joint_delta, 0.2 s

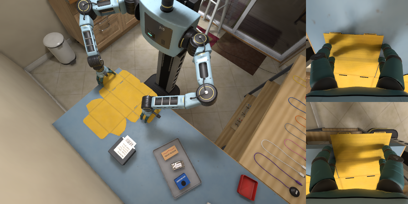R joints 85 47 -111 101 -94 69 53, 433 -207 19, -9 0 -100, -100 -2 9, 112, tips 19 -66 131, 19 66 131, -19 66 131, -19 -64 132. L joints 83 51 -110 104 -96 70 56, 423 218 19, -9 0 -100, 100 3 -9, 112, tips 19 65 132, 19 -66 131, -19 -66 131, -19 65 131. Torso joints 728. Base. Camera 656 412 963, -31 -23 -93, -66 75 3

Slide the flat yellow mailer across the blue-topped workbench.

R498546482622452500592500t500500500i500500500m500500500r500501501 L498567482604462502535500t500499501r500498501
